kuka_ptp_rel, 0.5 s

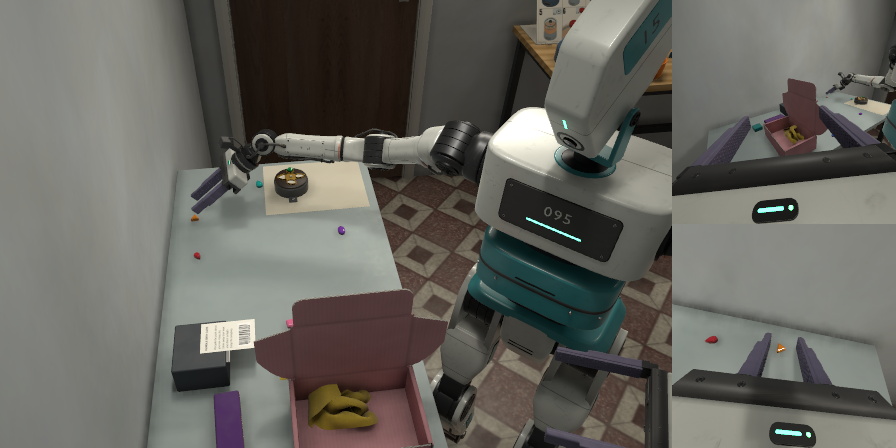R joints -34 48 63 61 -106 44 -30, 229 -886 59, 58 -51 -64, -66 -75 -1, 47. L joints 11 31 12 123 -74 77 -36, 409 129 318, 27 -96 -12, -96 -27 6, 128. Torso joints 377. Base. Camera 989 148 1085, -60 -44 -67, -60 80 0

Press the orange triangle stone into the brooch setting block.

R: PTP_REL {A1 1.20, A2 0.17, A3 -1.05, A4 -1.79, A5 0.68, A6 -0.79, A7 -1.57}
L: PTP_REL {A1 0.05, A2 0.00, A3 -0.06, A4 0.00, A5 -0.05, A6 -0.02, A7 0.05}
